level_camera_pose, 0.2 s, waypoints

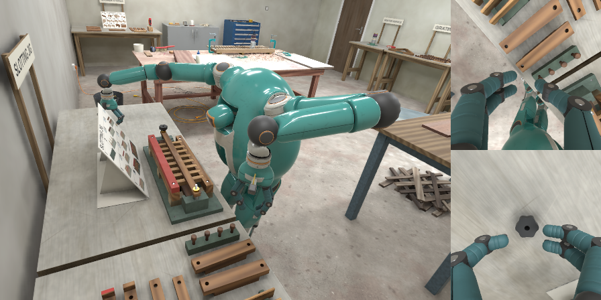R -566 673 1343, 1 100 -1, 98 -1 -18, 44, tips 0 -32 130, 12 30 131, -12 30 131. L 109 508 564, 0 100 0, -96 0 27, 25, tips 0 22 146, 12 -21 147, -12 -21 146. Base. Camera 721, 4 51 86, 100 -8 0
R359668586501600499598499482044t500500500i500500500m500500500 L527627391500600500404500527025t500500500i500500500m500500500 B500500500

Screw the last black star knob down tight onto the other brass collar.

R359670586501600500598499481045
